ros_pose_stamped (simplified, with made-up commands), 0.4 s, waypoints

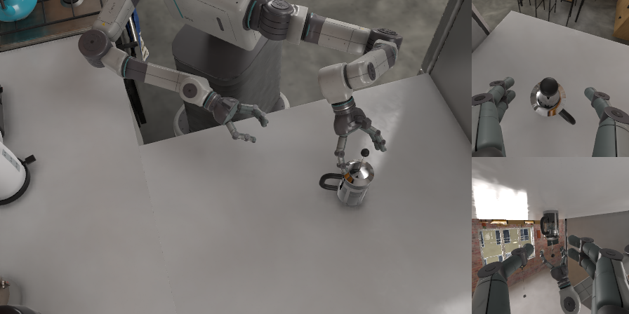R 427 374 118, 0 97 -24, -100 0 0, 52, tips 0 -35 146, 12 34 147, -12 35 147. L 423 700 225, 29 59 -75, 91 -42 1, 111, tips 0 64 146, 12 -64 147, -12 -65 147. Camera 1205 804 1490, -42 -28 -87, -51 86 -3
right_pose: {position: {x: 0.4267, y: 0.3743, z: 0.1180}, orientation: {x: -0.558, y: 0.556, z: 0.435, w: 0.437}}
right_gripper: {position: 0.0523}
right_thumb: {thumb_x: 0.0000, thumb_y: -0.0349, thumb_z: 0.1457}
right_index: {index_x: 0.0115, index_y: 0.0345, index_z: 0.1466}
right_middle: {middle_x: -0.0115, middle_y: 0.0345, middle_z: 0.1466}
left_pose: {position: {x: 0.4234, y: 0.6998, z: 0.2253}, orientation: {x: -0.789, y: -0.504, z: -0.299, w: 0.184}}
left_gripper: {position: 0.1110}
left_thumb: {thumb_x: 0.0000, thumb_y: 0.0638, thumb_z: 0.1460}
left_index: {index_x: 0.0115, index_y: -0.0641, index_z: 0.1473}
left_middle: {middle_x: -0.0115, middle_y: -0.0645, middle_z: 0.1473}

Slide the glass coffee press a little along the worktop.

right_pose: {position: {x: 0.4265, y: 0.3752, z: 0.1179}, orientation: {x: -0.558, y: 0.556, z: 0.434, w: 0.437}}
right_gripper: {position: 0.0527}
right_thumb: {thumb_x: 0.0000, thumb_y: -0.0352, thumb_z: 0.1457}
right_index: {index_x: 0.0115, index_y: 0.0349, index_z: 0.1467}
right_middle: {middle_x: -0.0115, middle_y: 0.0349, middle_z: 0.1467}
left_pose: {position: {x: 0.4225, y: 0.6931, z: 0.1880}, orientation: {x: -0.704, y: -0.585, z: -0.307, w: 0.260}}
left_gripper: {position: 0.1083}
left_thumb: {thumb_x: 0.0000, thumb_y: 0.0620, thumb_z: 0.1450}
left_index: {index_x: 0.0115, index_y: -0.0622, index_z: 0.1462}
left_middle: {middle_x: -0.0115, middle_y: -0.0621, middle_z: 0.1463}
